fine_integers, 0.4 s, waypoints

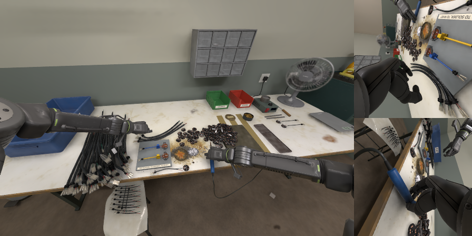R 489 -255 18, 51 -18 -84, 35 94 1, 15, tips 11 26 103, 21 54 106, 7 53 106, -8 34 49, -17 32 46. L 635 106 114, 60 0 -80, 0 100 0, 16, tips 14 -19 90, 14 -59 91, 5 -37 62, -8 -34 55, -18 -33 50. Base. Head -8 38. Camera 139 -13 588, 78 -11 -62, -14 -99 0
48947,-25522,1816,4589,25325,-1261,1521,1145,2581,10334,2120,5382,10578,652,5342,10556,-796,3426,4858,-1712,3206,4553,63502,10598,11366,16,24933,3,1576,1367,-1947,9034,1405,-5878,9119,549,-3687,6238,-820,-3394,5544,-1750,-3306,4963,0,0,0,-1379,6609

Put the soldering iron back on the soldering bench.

48947,-25522,2016,4601,25360,-1262,2375,1174,1927,10384,2076,6082,10579,647,6091,10557,-802,3432,4934,-1725,3296,4547,63563,10607,11413,-15,24928,2,1583,1375,-1895,9068,1385,-5865,9111,551,-3690,6079,-823,-3399,5563,-1729,-3307,4977,-45,8,-1,-1368,6615
